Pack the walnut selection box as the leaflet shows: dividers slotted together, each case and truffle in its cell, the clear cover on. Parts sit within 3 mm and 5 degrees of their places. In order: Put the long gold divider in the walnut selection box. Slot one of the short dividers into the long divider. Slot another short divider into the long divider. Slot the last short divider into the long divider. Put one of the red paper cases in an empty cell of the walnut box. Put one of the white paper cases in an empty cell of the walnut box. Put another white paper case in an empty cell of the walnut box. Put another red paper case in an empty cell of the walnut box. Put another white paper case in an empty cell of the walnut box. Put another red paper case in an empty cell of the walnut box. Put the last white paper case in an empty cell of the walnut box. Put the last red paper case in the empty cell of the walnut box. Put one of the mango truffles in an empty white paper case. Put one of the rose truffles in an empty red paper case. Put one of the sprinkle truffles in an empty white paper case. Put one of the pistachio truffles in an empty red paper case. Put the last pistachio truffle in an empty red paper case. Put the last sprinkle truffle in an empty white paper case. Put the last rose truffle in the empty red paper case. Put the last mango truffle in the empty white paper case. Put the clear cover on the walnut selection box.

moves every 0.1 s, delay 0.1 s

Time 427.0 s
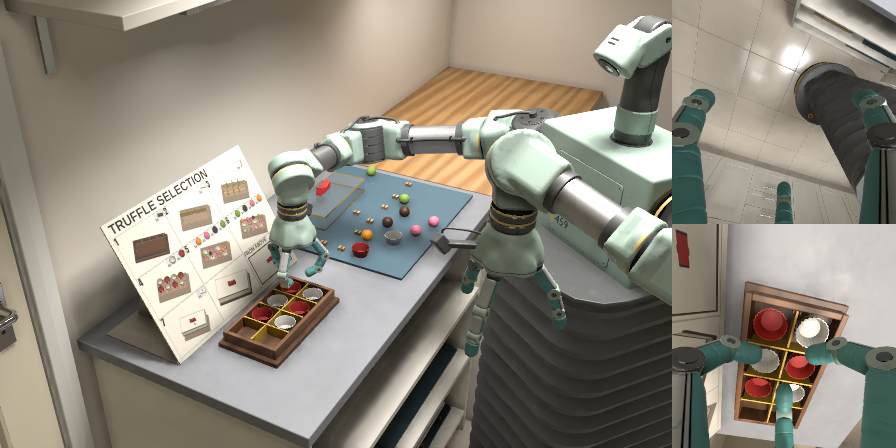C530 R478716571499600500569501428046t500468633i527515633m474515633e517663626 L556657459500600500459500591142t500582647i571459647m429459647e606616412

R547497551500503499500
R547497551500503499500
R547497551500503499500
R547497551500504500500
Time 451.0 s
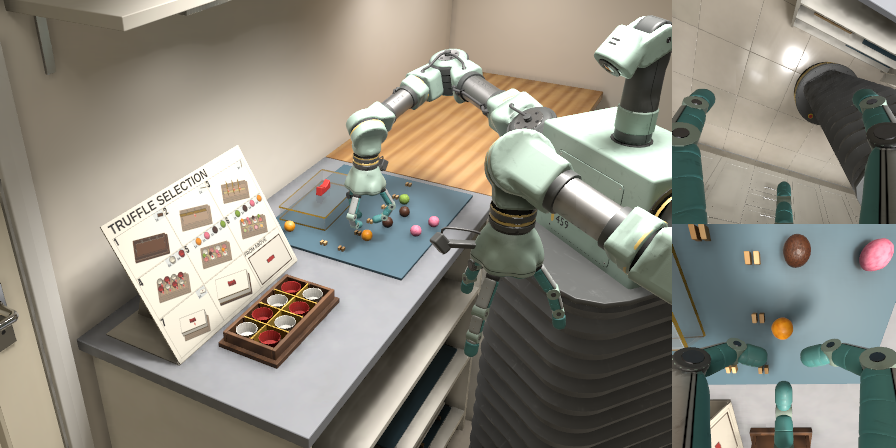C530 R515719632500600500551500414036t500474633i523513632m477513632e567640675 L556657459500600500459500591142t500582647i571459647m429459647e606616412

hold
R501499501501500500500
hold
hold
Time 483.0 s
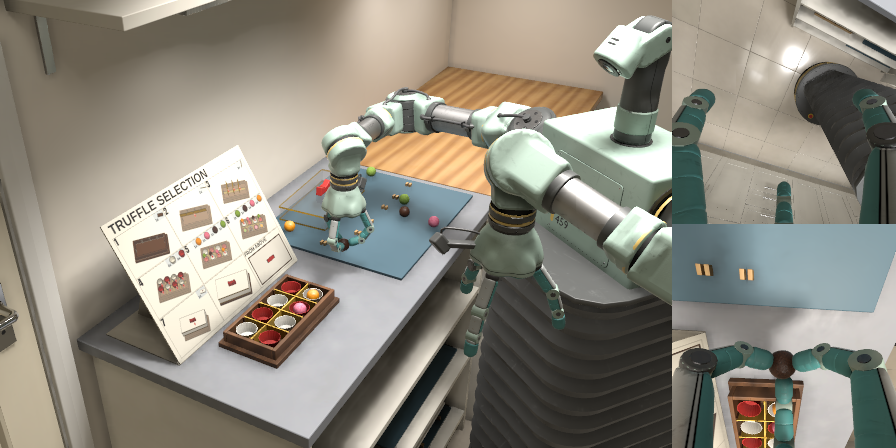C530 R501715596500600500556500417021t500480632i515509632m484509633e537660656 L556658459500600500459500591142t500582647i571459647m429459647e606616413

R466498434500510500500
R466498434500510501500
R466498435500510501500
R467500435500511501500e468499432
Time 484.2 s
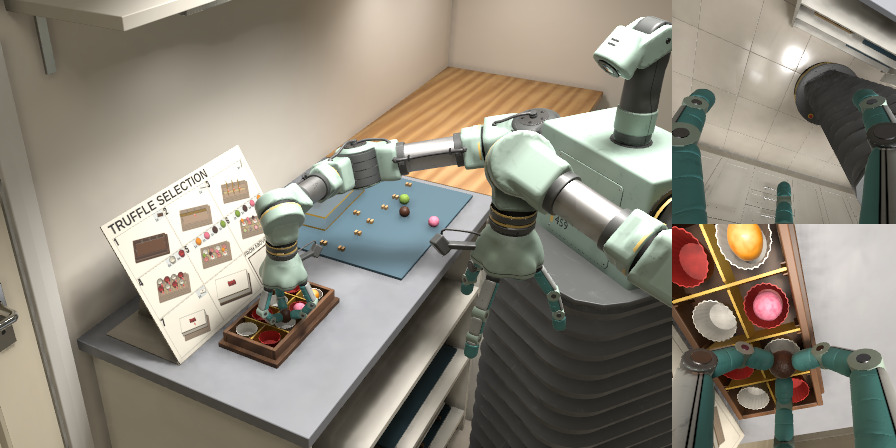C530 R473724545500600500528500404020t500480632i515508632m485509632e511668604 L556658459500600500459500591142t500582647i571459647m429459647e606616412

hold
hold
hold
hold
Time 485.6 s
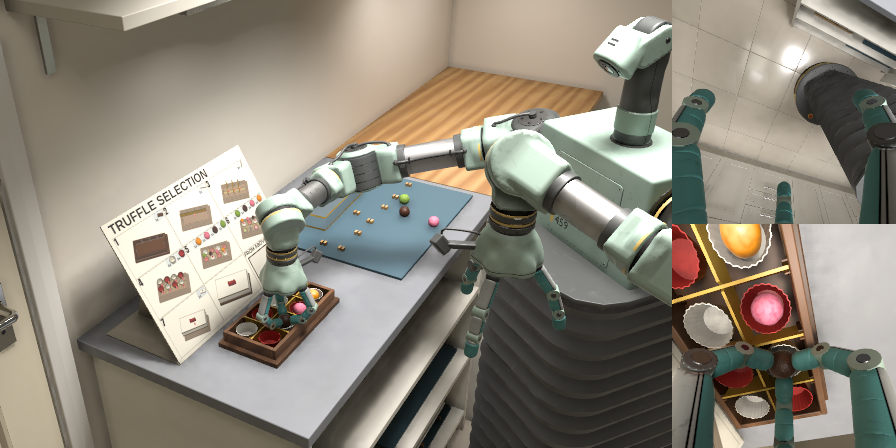C530 R473726545500600500528500404020t500480632i515508632m485509632e511669604 L556658459500600500459500591142t500582647i571459647m429459647e606616412

Rt500501499i499500499m501499499
Rt500499500i501500500m499500500
R501499500t500498500i502501500m498501500
Rt500497500i503501500m498502500
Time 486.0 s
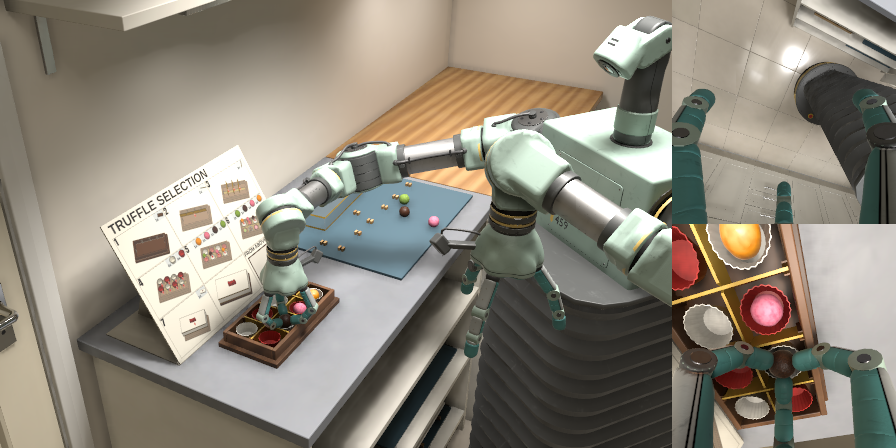C530 R473726545500600500528500404021t500480632i515509632m484509632e511670605 L556658459500600500459500591142t500582647i571459647m429459647e606616412

Rt500498500i503502500m497502500
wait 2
Ri501501500
hold
Rt500501500
Rt500503499i497498499m503498499
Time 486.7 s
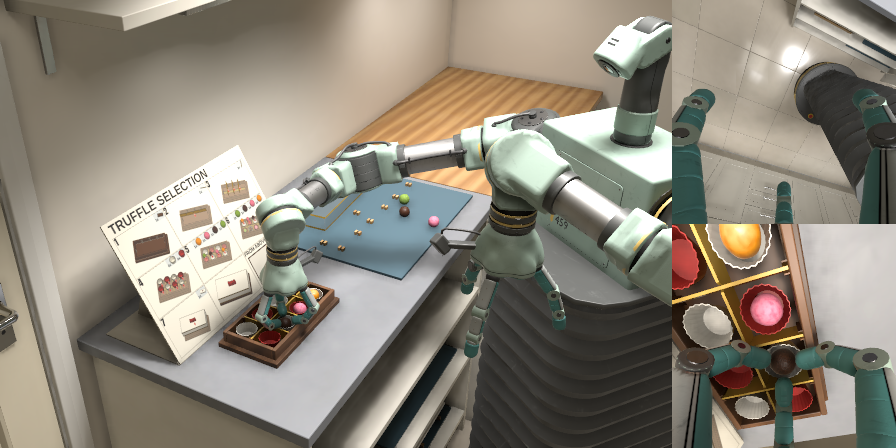C530 R473726545500600500528500404027t500478632i519511632m481511632e511670604 L556658459500600500459500591142t500582647i571459647m429459647e606616412

Rt500505498i494497497m506497497
Rt500505497i493496496m507496496
Rt500500501i501501501m499501501
Rt500498502i504502503
hold
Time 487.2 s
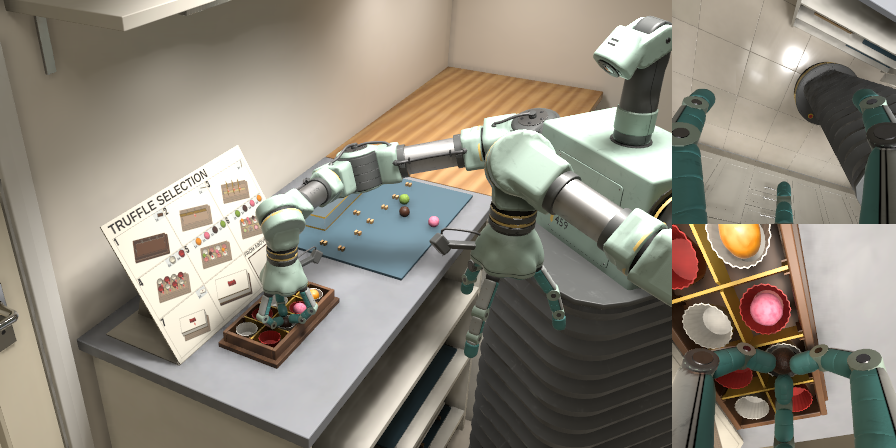C530 R473726545500600500528500404016t500482630i513508629m487508630e511670604 L556658459500600500459500591142t500582647i571459647m429459647e606616412

hold
R502485504t500498500i502501500m498501500
R504473510500499500500t500496500i504502500m496502500
R508469528500498500500t500494500i506503500m494503500
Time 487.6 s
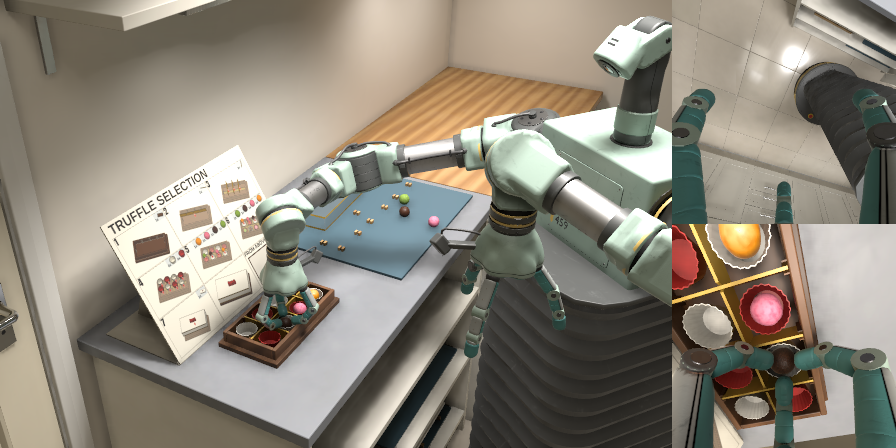C530 R473726545500600500528500404024t500480632i518510632m483510632e511669605 L556658459500600500459500591142t500582647i571459647m429459647e606616412

R514475547500497500500
R518484562500497500500
R520490568500496500500i501501500
R521494569500496500500
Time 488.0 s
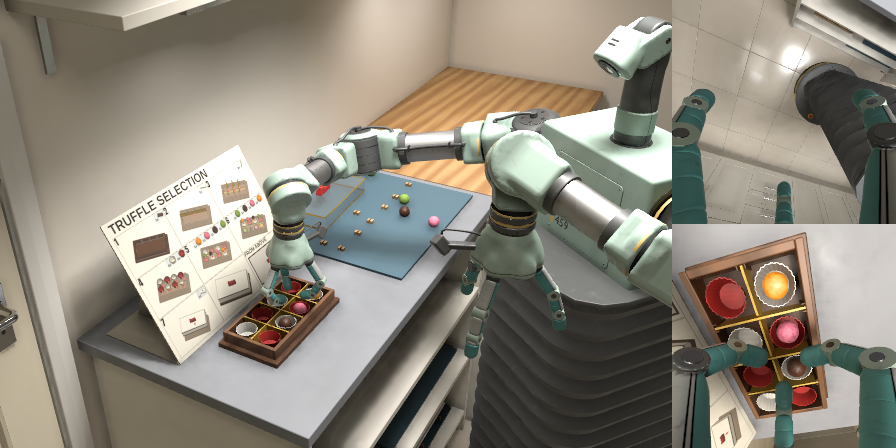C530 R476717557500600500531500405036t500474632i523513632m477513632e513664618 L556658459500600500459500591142t500582647i571459647m429459647e606616412

R521496569500496499500
R521497569501496499500
R520497569501496499500
R521498569501496500500
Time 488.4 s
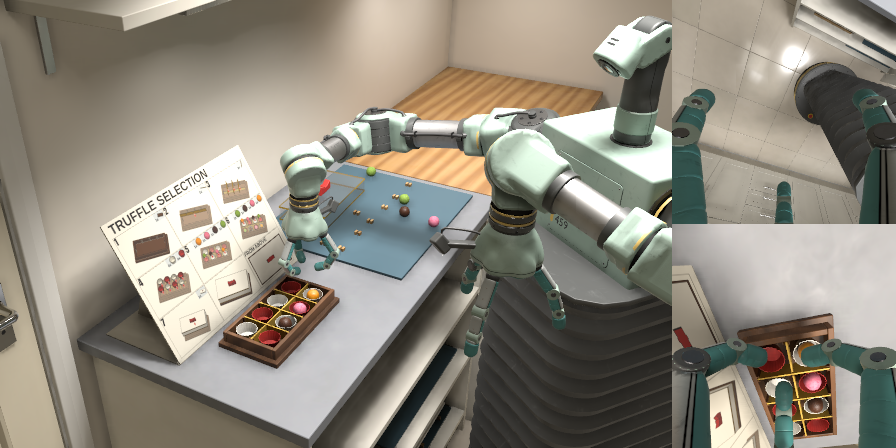C530 R483716580500600500535500406037t500474632i523513632m477513632e523662638 L556658459500600500459500591142t500582647i571459647m429459647e606616412

R520498569500496500500
R521498568500496500500
R521498568500497500500
R521497568500497500500
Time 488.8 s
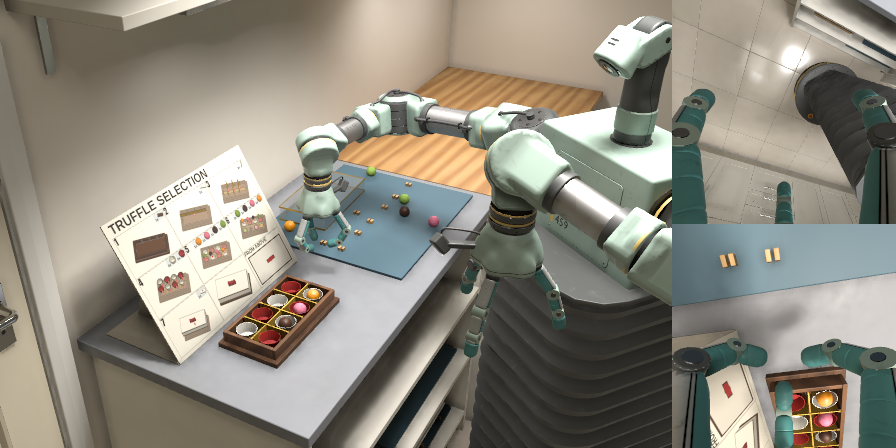C530 R489716603500600500540500408037t500474632i523513632m477513632e536657656 L556658459500600500459500591142t500582647i571459647m429459647e606616412

R521497568500496500500
R521498569500496500500
R521498569500496500500
R520498569500496500500
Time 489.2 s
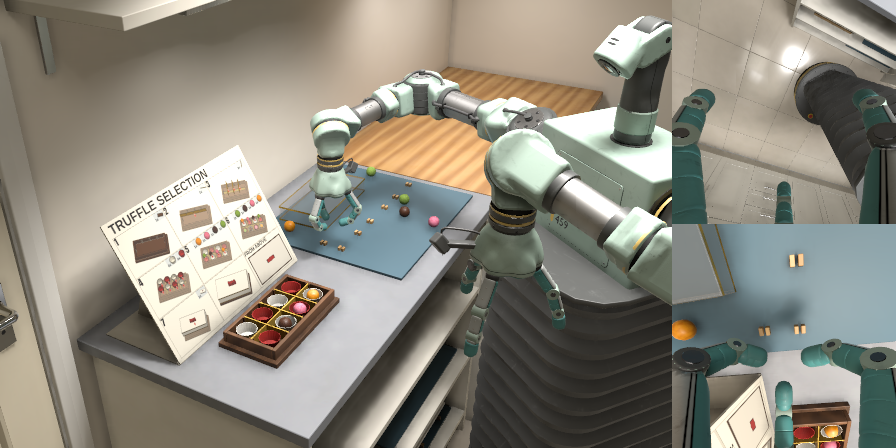C530 R495716626500600500544500410037t500474632i523513632m477513632e552649668 L556658459500600500459500591142t500582647i571459647m429459647e606616412

R520498568500496500500
R521499569501496500500
R521499569
R521499569501497500500
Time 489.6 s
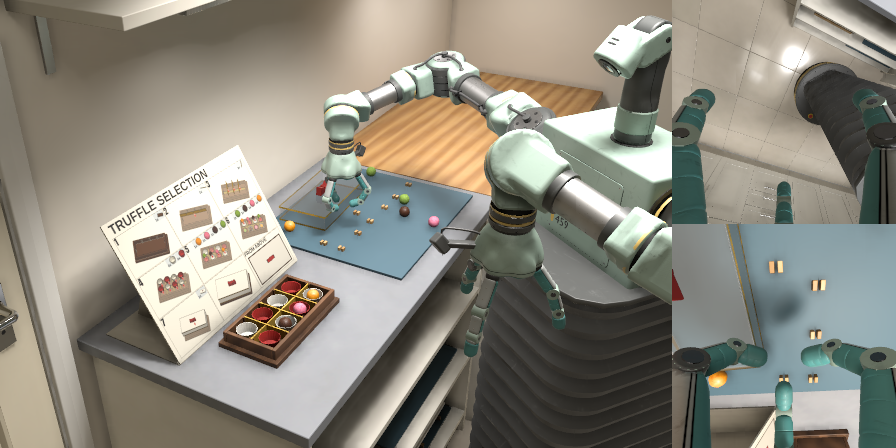C530 R501716649500600500548500412037t500474632i523513632m477513632e565640675 L556658459500600500459500591142t500582647i571459647m429459647e606616412

R520498568500496501500e526488507
R520498568500496501500
R521499568500496501500
R521499569501496500500
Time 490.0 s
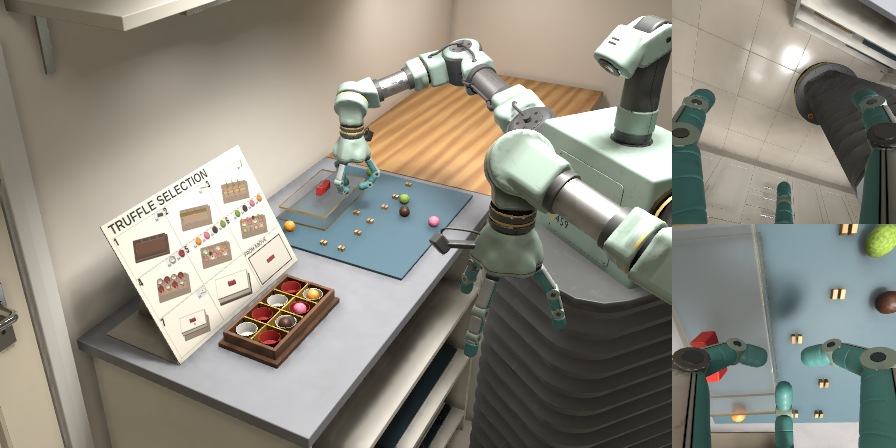C530 R508716672500600500551500414037t500474632i523513632m477513632e575635677 L556657459500600500459500591142t500582647i571459647m429459647e606616412

R521500569501496500500
R521499569501496500500
R521500568501496500500
R520501567501496500500
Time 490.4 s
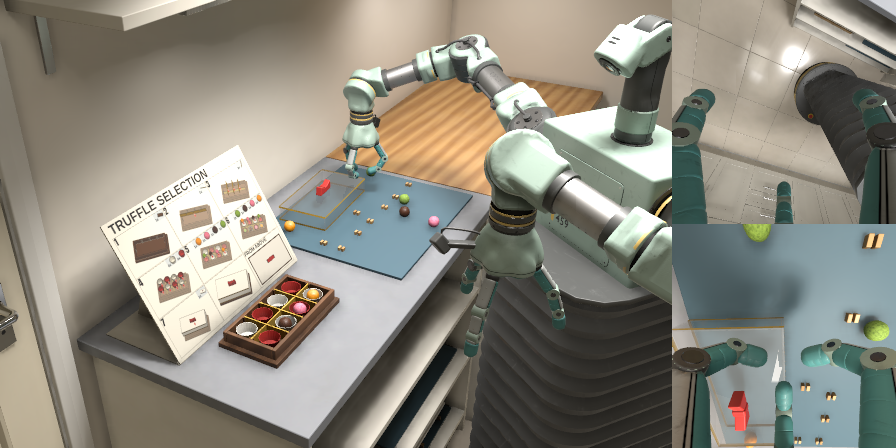C530 R514716695500600500555500416037t500474632i523513632m477513632e578633678 L556658459500600500459500591142t500582647i571459647m429459647e606616412

R519503564501496500500
R517506555
R514508543501497501500
R509506526
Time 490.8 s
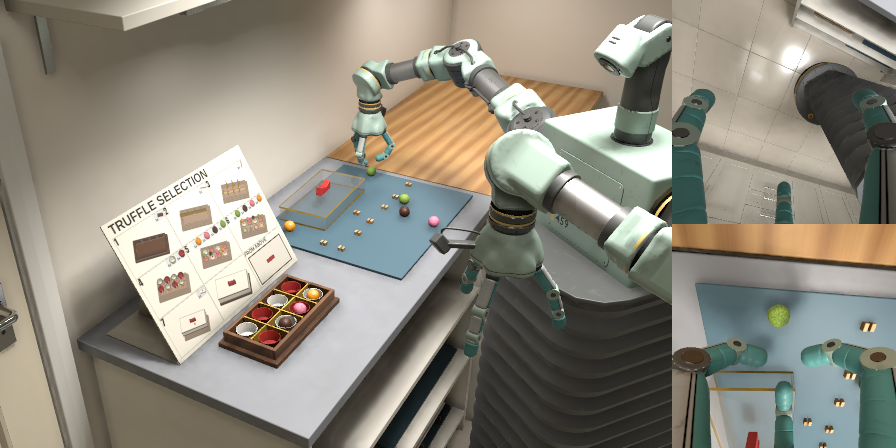C530 R520718716500600500558500419037t500474632i523513632m477513632e575637678 L556658459500600500459500591142t500582647i571459647m429459647e606616412

hold
hold
hold
hold
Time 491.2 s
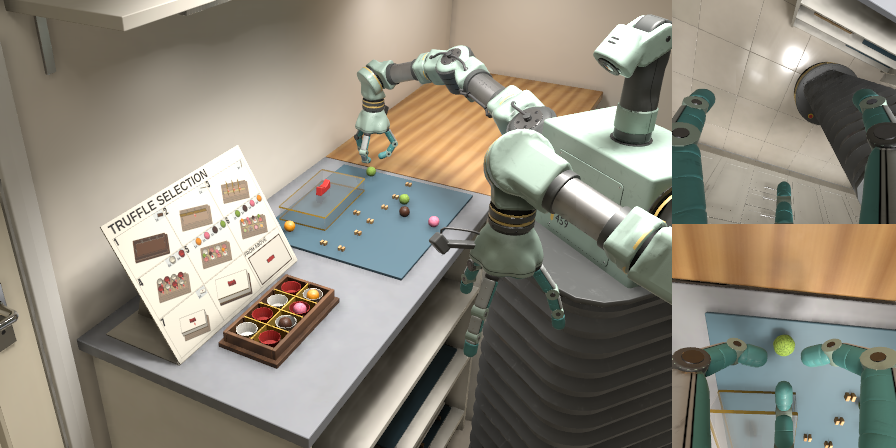C530 R522720723500600500560500420037t500474632i523513632m477513632e572640677 L556658459500600500459500591142t500582647i571459647m429459647e606616412

R501499500
hold
hold
hold
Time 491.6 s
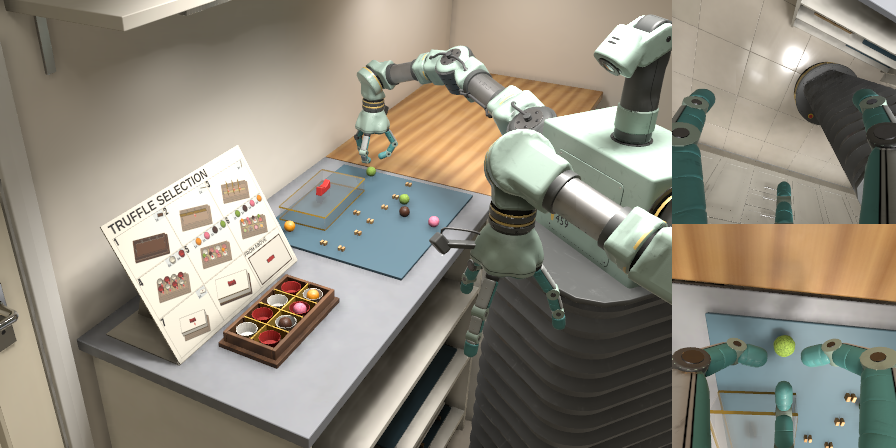C530 R522720723500600500560501420037t500474632i523513632m477513632e572640677 L556658459500600500459500591142t500582647i571459647m429459647e606616412

hold
R502498499
R502498498
hold
R502498498
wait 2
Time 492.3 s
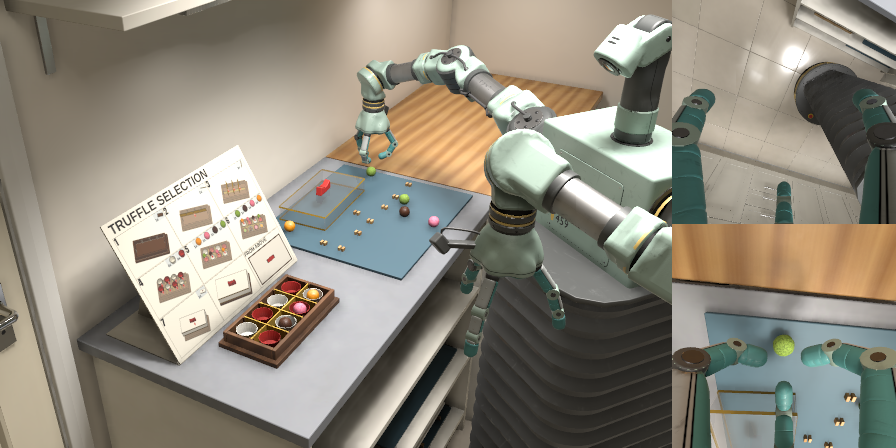C530 R522720723500600501560501420037t500474632i523513632m477513632e572640677 L556658459500600500459500591142t500582647i571459647m429459647e606616412

hold
R502510499500496500500
R502522499500492500500
R501528499500492500500
R501525500
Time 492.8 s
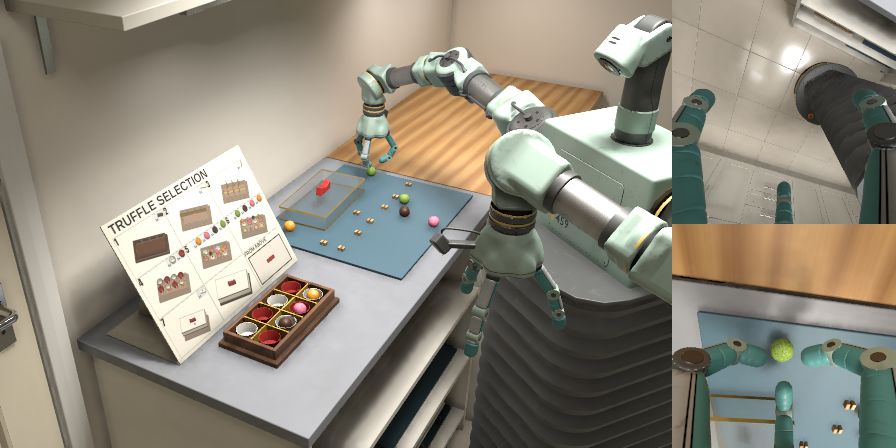C530 R522724723500600500564500423037t500474632i523513632m477513632e571641677 L556658459500600500459500591142t500582647i571459647m429459647e606616412

R501515500500498500500
R502507500500499500500
hold
Rt500505500i497498500m503498500
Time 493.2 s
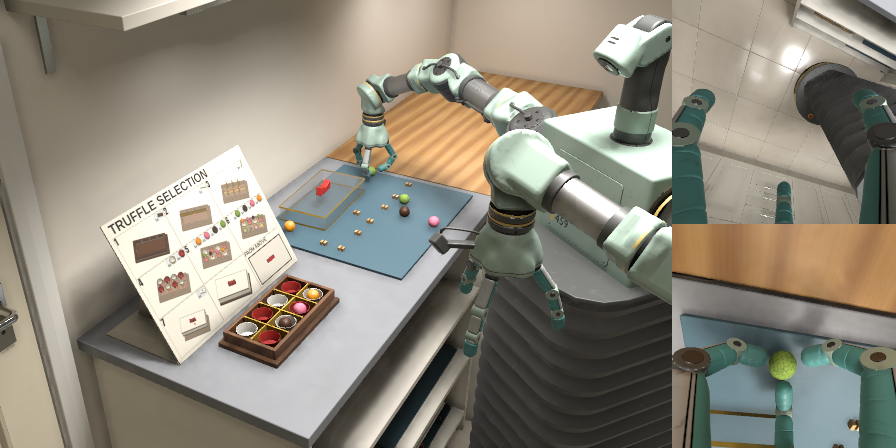C530 R522730723500600500566500425037t500474632i523513632m477513632e568644676 L556658459500600500459500591142t500582647i571459647m429459647e606616412

R501498499i496498500m504498500
Rt500505500i496498500
Ri496498500m504498500
Rt500502500i496498500m504498500
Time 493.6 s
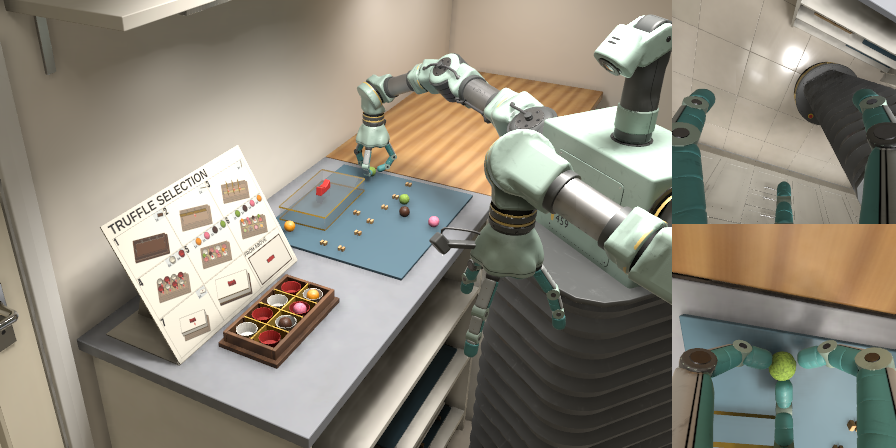C530 R522730723500600500566500425028t500479632i519511632m480511632e568644676 L556658459500600500459500591142t500582647i571459647m429459647e606616412

Rt500503500i496498500m504498500
Rt500503500i496498500m502499500
Rt500498500i496497500m499500500
Rt500500499i498499498m502498498
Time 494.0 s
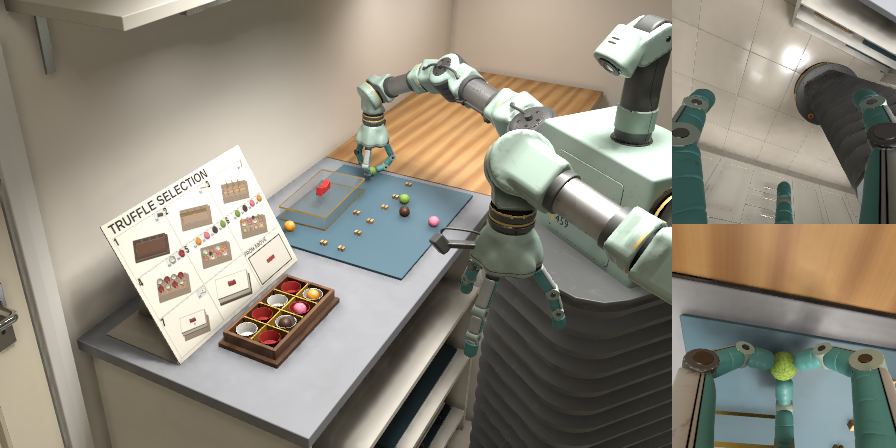C530 R522730723500600500566500425022t500481633i516509633m483510633e568644676 L556658459500600500459500591142t500582647i571459647m429459647e606616412

Rt500503498i496498497m506496497
Rm506497497
Rt500504498i497498498
Rm506497497
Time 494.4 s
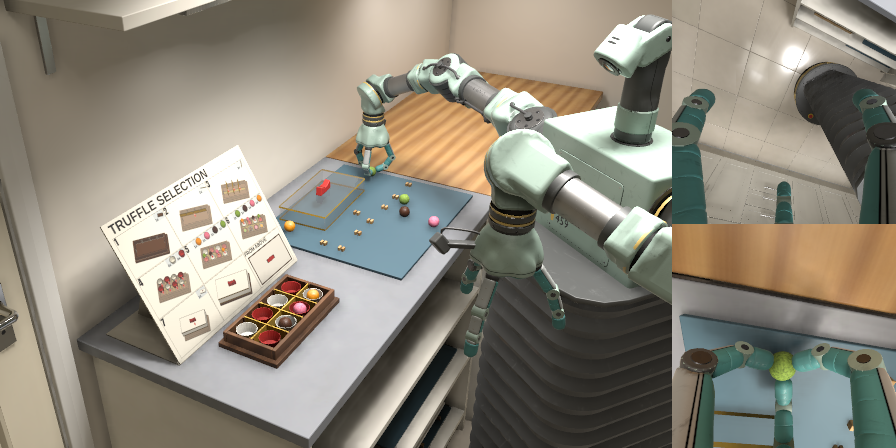C530 R522730723500600500566500425021t500480632i515509632m483509632e568644676 L556658459500600500459500591142t500582647i571459647m429459647e606616412

hold
Ri496497498
hold
Rt500504498i496497497
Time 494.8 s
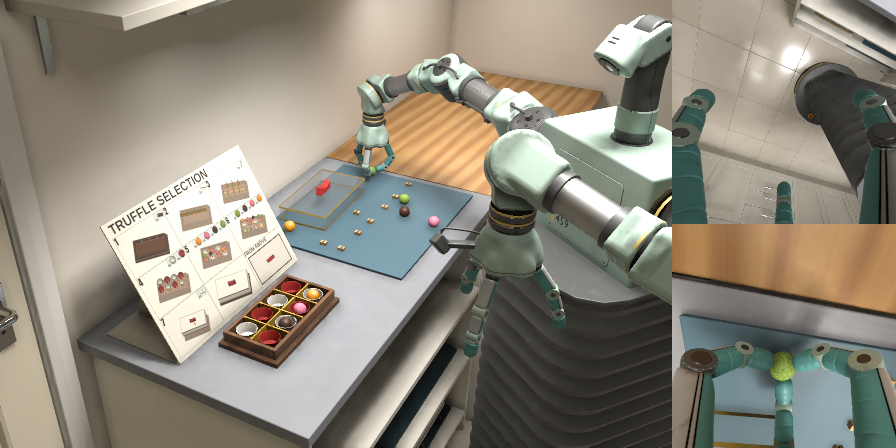C530 R522730723500600500566500425021t500480632i515509632m483510632e568644676 L556658459500600500459500591142t500582647i571459647m429459647e606616412

R501495499
R501488499m507496496
R502479499i496496497
R502469499e511491504
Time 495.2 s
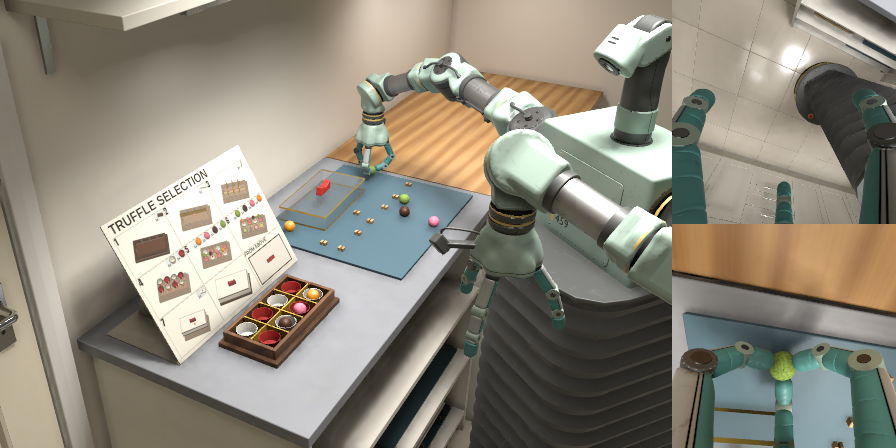C530 R522728723500600500566500425021t500480632i515509632m483510633e568644676 L556658459500600500459500591142t500582647i571459647m429459647e606616412

R502470499
R501479499t500505497i495496497
hold
hold
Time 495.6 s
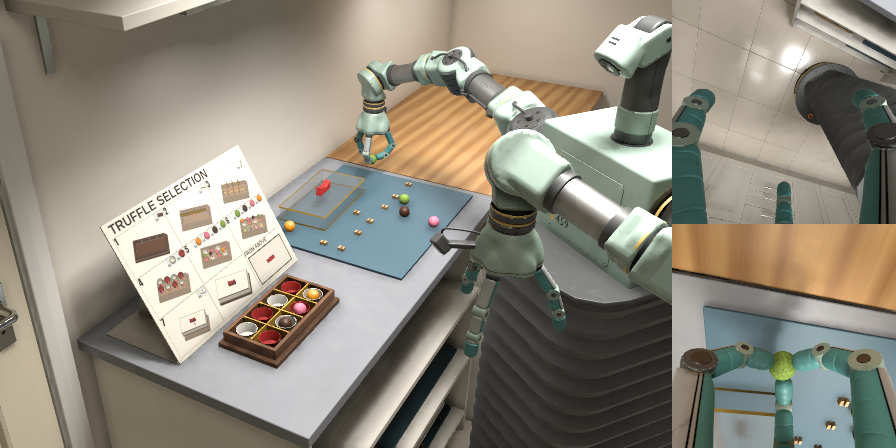C530 R522720723500600500566500425021t500480632i515509632m483509633e572641677 L556658459500600500459500591142t500582647i571459647m429459647e606616412

hold
R501498499
R501497497i494496496
R498492487500501500500m508495495
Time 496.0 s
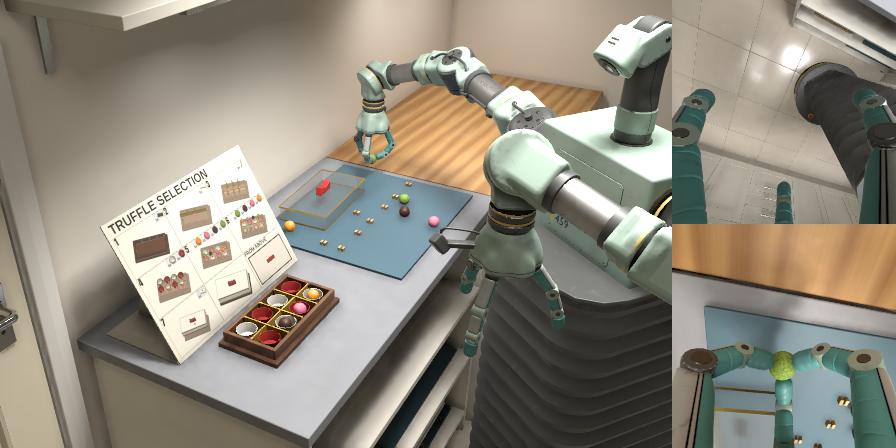C530 R522720723500600500566500425021t500480632i515509632m483510633e572640677 L556658459500600500459500591142t500582647i571459647m429459647e606616412

R494488473500502500500
R489487456500503500500
R485489443500504500500
R482493434500504500500
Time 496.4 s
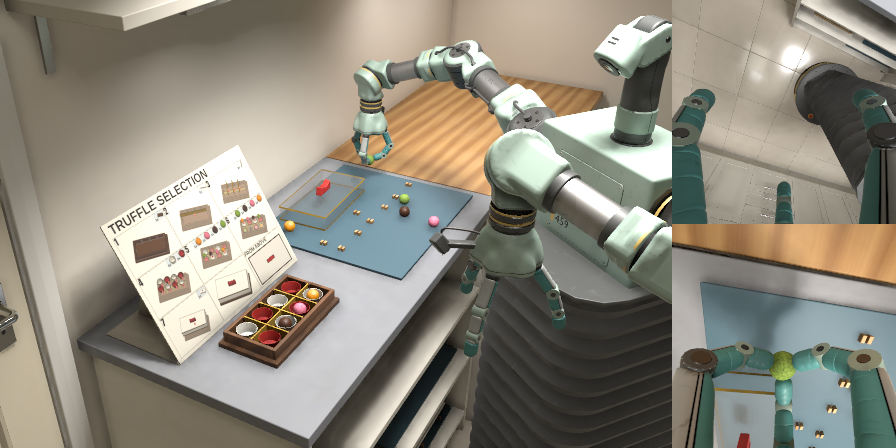C530 R520717714500600500564500424021t500480632i515509632m483509633e576637678 L556658459500600500459500591142t500582647i571459647m429459647e606616412

R481495431500504500500
R481496431499504500500e498498499
R481496431499505500500e494504499
R481496431499505500500
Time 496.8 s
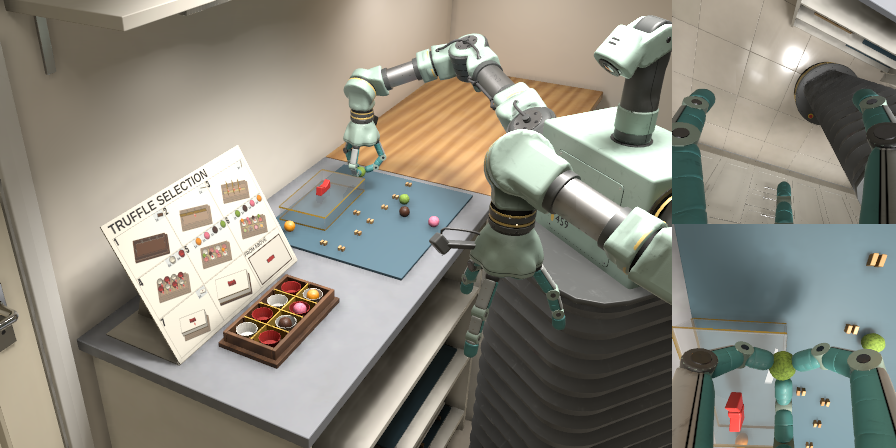C530 R513716691500600501561500421021t500480632i515509632m483509633e578633678 L556658459500600500459500591142t500582647i571459647m429459647e606616412

R481496431500505500500
R481497431500504500500
R481497431500504500500
R481498430499504500500
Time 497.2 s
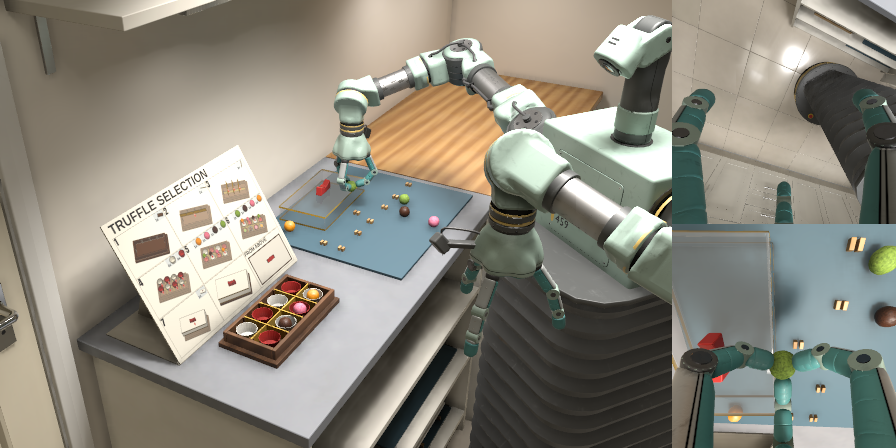C530 R506715669500600501557500418015t500482631i513507631m486507631e574635677 L556658459500600500459500591142t500582647i571459647m429459647e606616412

R481498431499505500500t500503499i496498498m504499499
R481498431499505500500t500503500
R481497431500504501500t500501503i500500504m500501505
R481497431500504501500t500502503i500500504m500500504
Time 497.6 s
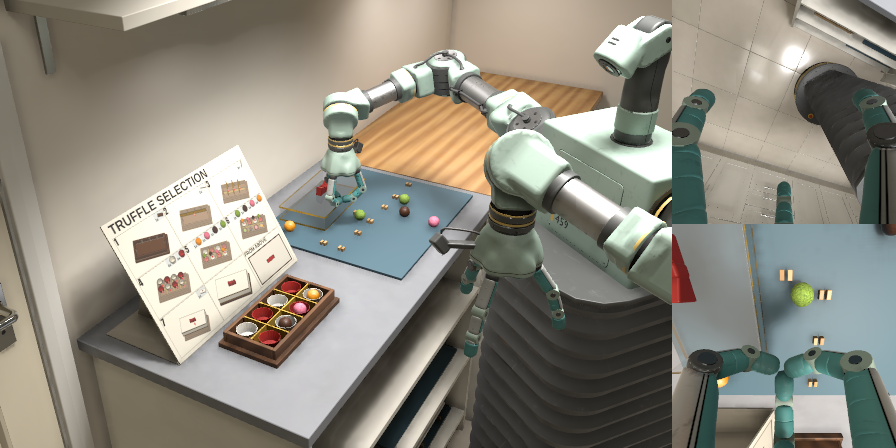C530 R500715646501600500552500415005t500487630i508504628m492505628e564641674 L556658459500600500459500591142t500582647i571459647m429459647e606616412

R481497431500504500500t500503502m501499503
R481497431500505500500t500504501i497498501m503498501
R481498430500505500500t500505500i496498500m504498500
R481498431500504500500t500505500i496498500m504497500e452525462
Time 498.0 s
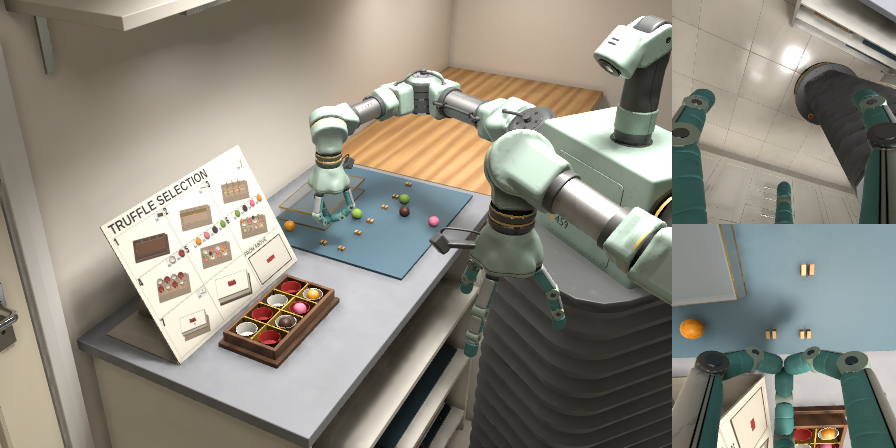C530 R493715623500600501548500412001t500490633i507504632m493504633e550650667 L556658459500600500459500591142t500582647i571459647m429459647e606616412

R481498431500504500500t500505500e452522457
R481498431500504500500t500502498i496498497m504498497e454516455
R482498431500504500500t500505496i493496495m507496494e455516450
R481498431500505501500t500507495i490494493m510494492
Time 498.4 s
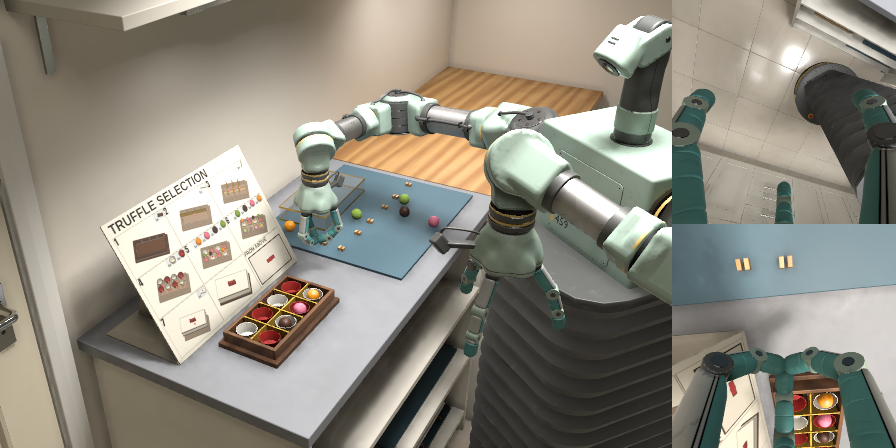C530 R486715600501600500543500410000t500492633i507504633m494504634e535658654 L556658459500600500459500591142t500582647i571459647m429459647e606616412

R481498431500505501500
R481498431500505501500m509494493
R482499431500504500500
R482499431500504500500
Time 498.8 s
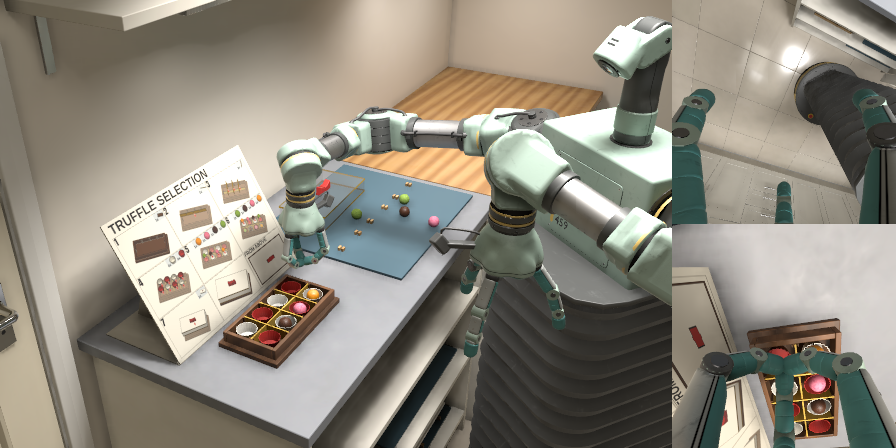C530 R479715577500600501538500408000t500493633i506503633m494504634e522662637 L556658459500600500459500591142t500582647i571459647m429459647e606616413

R482499431500504500500
R481499431499504501500
R481500432500504501500
R482502433500504501500e485495428
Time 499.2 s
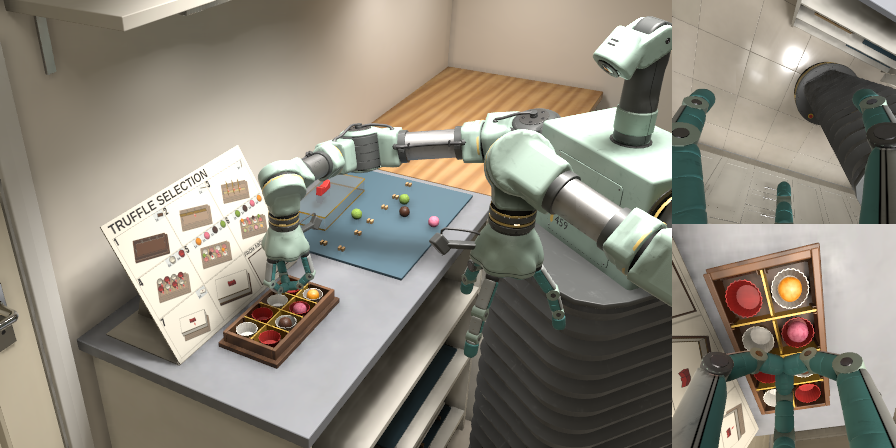C530 R473715555501600500534500406000t500493633i506503633m494504634e512663615 L556658459500600500459500591142t500582647i571459647m429459647e606616413

R483506437500504501500e490495430
R487515451499504501500
R492523468
R497527485
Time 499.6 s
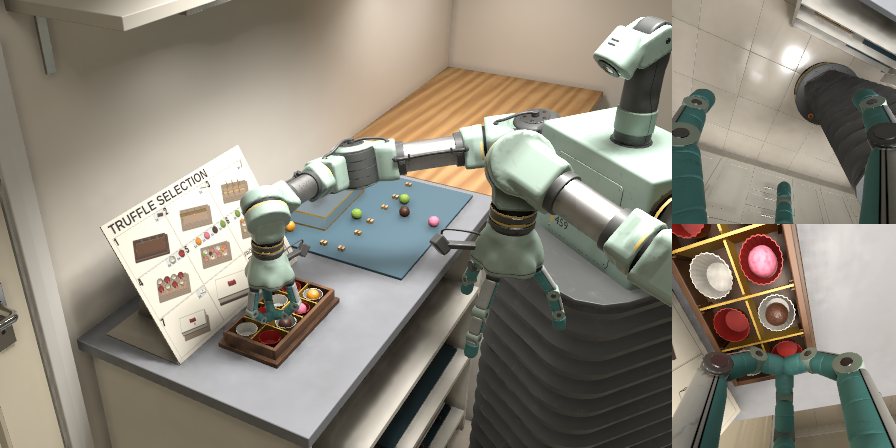C530 R467718535501600501529500404000t500493633i506503633m494504634e509662594 L556658458500600500459500591142t500582647i571459647m429459647e606616412

R499524495
R500515500
R501507501
hold
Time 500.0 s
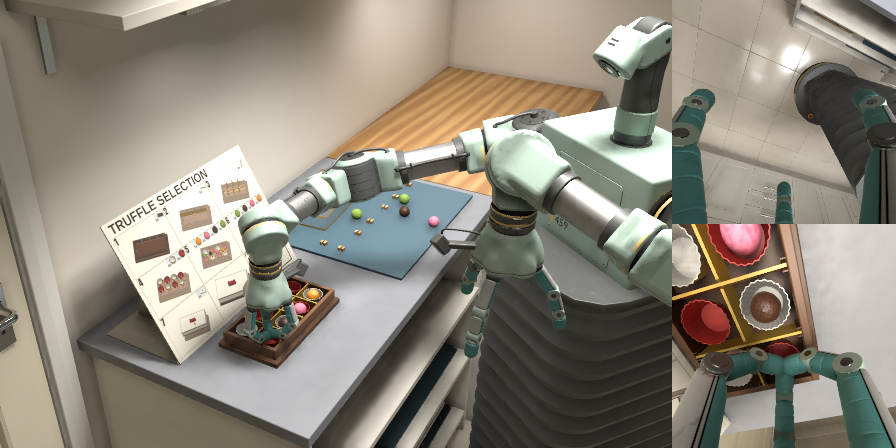C530 R466726532500600500529500404000t500493633i506503633m494504634e510667589 L556658459500600500459500591142t500582647i571459647m429459647e606616412

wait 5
R501499502
hold
hold
hold
R502484503
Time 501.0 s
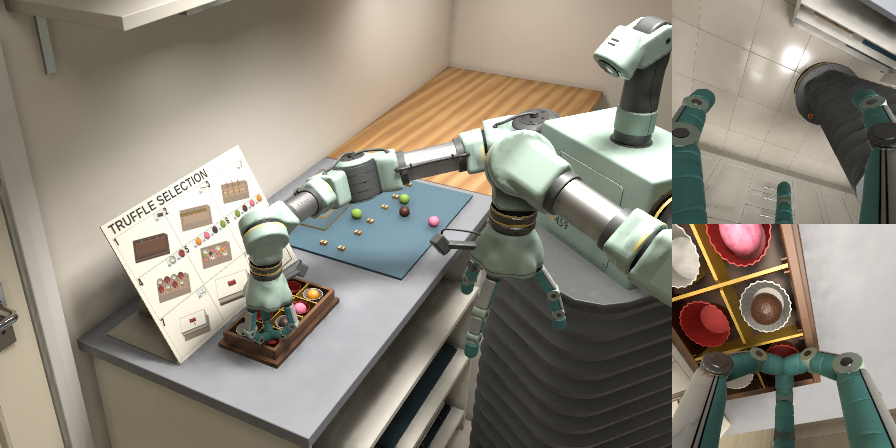C530 R466726533500600500529500404000t500493633i506503633m494504634e510667589 L556658459500600500459500591142t500582647i571459647m429459647e606616412

R504472508500501500500i492495494
R509467525t500500497i498499496m503498495
R516473544500502500500t500490500i509505499m492504498
R521482559500502500500t500482501i516510500m484509499
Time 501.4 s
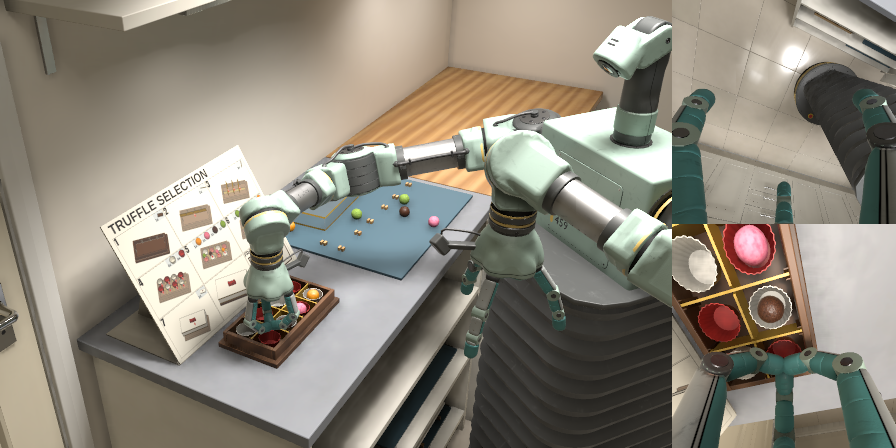C530 R467720535500600500528500404000t500492633i506503633m494504633e509664593 L556658458500600500459500591142t500582647i571459647m429459647e606616412

R524489566500503500500t500483502i516510501m484509501
R524494568500503499500
R525497568501503499500t500497499
R525498567501503499500
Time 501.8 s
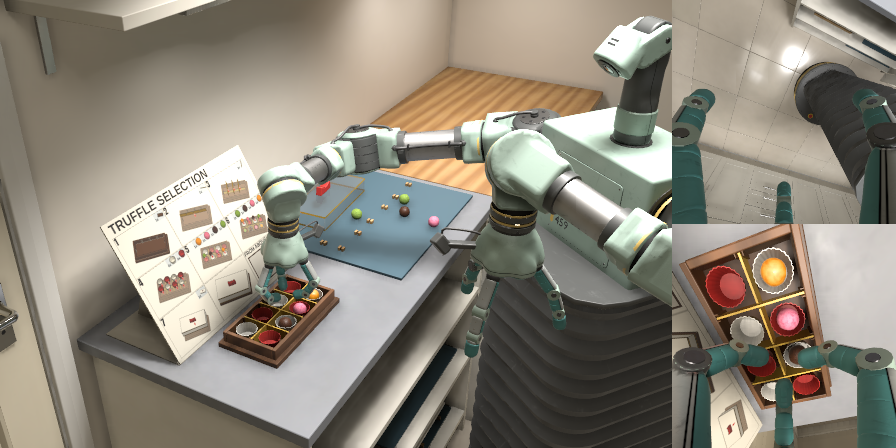C530 R474716555499600500525500403034t500474634i521513632m479512633e512663615 L556658459500600500459500591142t500582647i571459647m429459647e606616412

R525498566t500500499
R525498567500502500500
R525498567500502500500
R524498567500503500500
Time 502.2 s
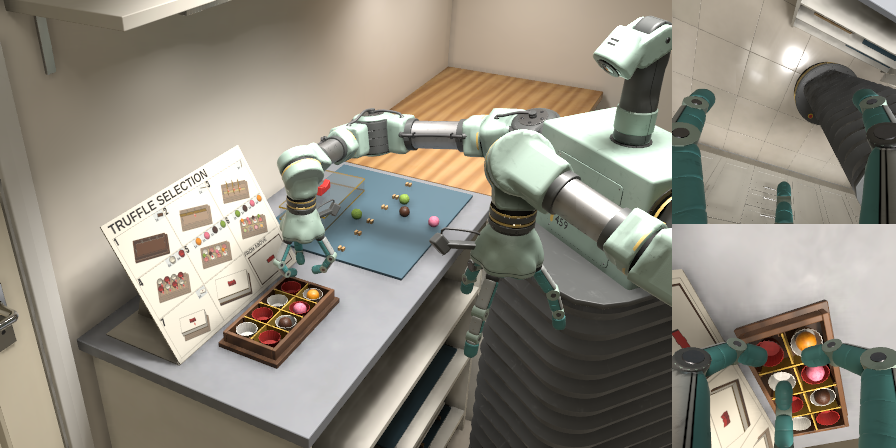C530 R482715577500600500523500403037t500474633i523514632m477513633e521661636 L556658459500600500459500591142t500582647i571459647m429459647e606616412

R525499566500503499500
R524499566500503499500
R525499566
R525499567500503500500
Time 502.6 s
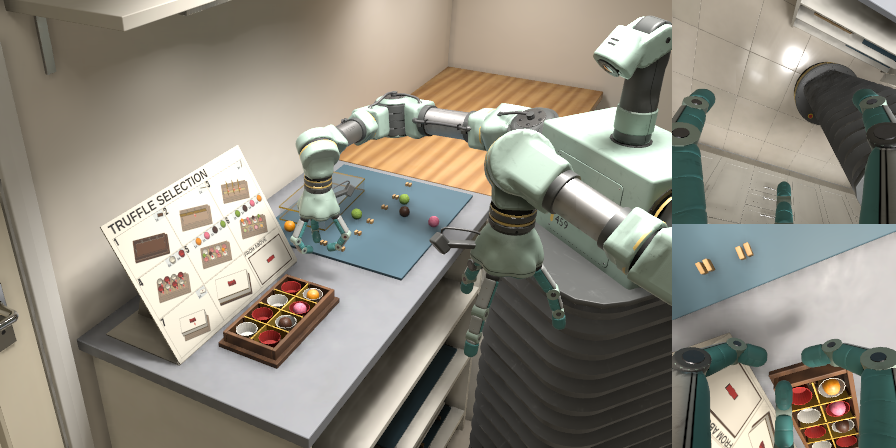C530 R489716600500600500519500402037t500474633i523514632m477513633e535658654 L556658459500600500459500591142t500582647i571459647m429459647e606616412

R525499567
R525499567500503500500
R524499566501503500500
R524500566501503500500
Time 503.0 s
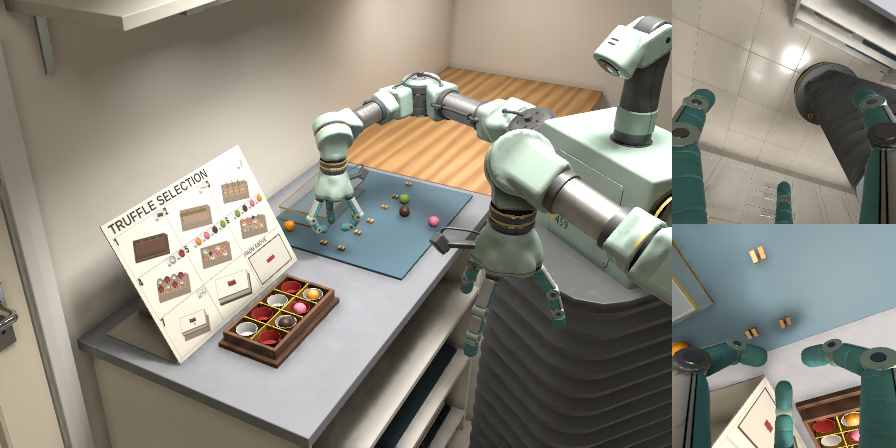C530 R497716622500600500517500401037t500474633i523514632m477513633e551650668 L556658459500600500459500591142t500582647i571459647m429459647e606616412

R524501566
R524502565500503500500
R523503562
R520506553500503500500
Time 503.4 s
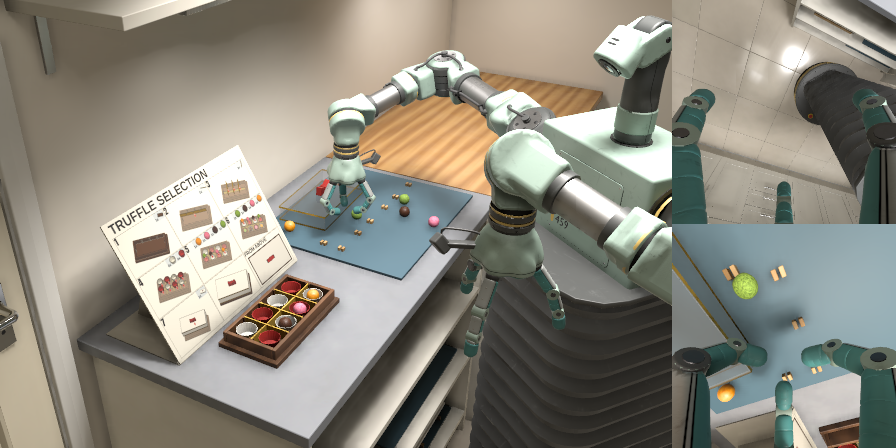C530 R504717644500600500514500401037t500474633i523514632m477513633e565640675 L556658459500600500459500591142t500582647i571459647m429459647e606616412

R517509541
R511508525
hold
hold
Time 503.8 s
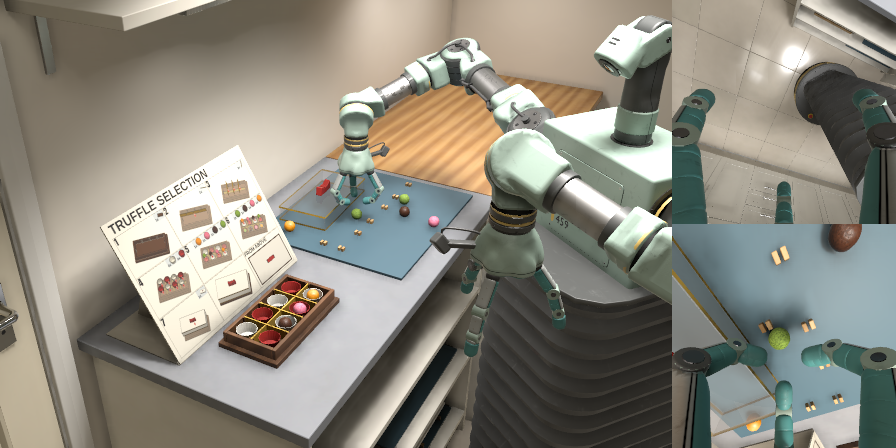C530 R510719659500600500511500401037t500474633i523514632m477513633e573635677 L556657459500600500459500591142t500582647i571459647m429459647e606616412

hold
R501498500
hold
R501504500
R502516501
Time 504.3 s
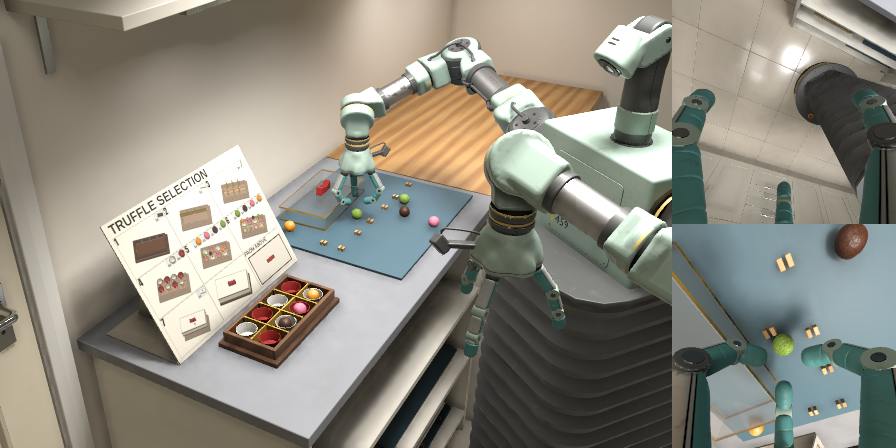C530 R510720660501600500511500401037t500474633i523514632m477513633e574634677 L556658459500600500459500591142t500582647i571459647m429459647e606616412

R503525501
R503527501
R502520500
R501511499
